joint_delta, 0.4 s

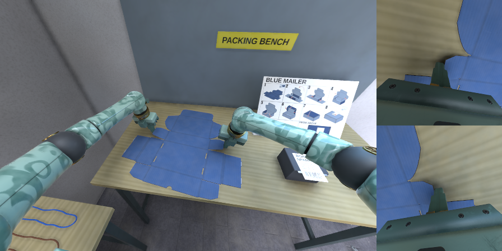R joints 77 20 -88 70 93 -81 83, 583 -96 886, 19 11 -98, -12 -98 -13, 0. L joints 65 30 -55 54 90 -91 37, 627 287 886, 17 -14 -97, -12 -99 12, 0. Torso joints 365. Base. Head 9 43. Camera 139 14 1407, 72 12 -68, 16 -99 0

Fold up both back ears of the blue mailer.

R523489514510534522503501 L511502515548562456557501 B500500500
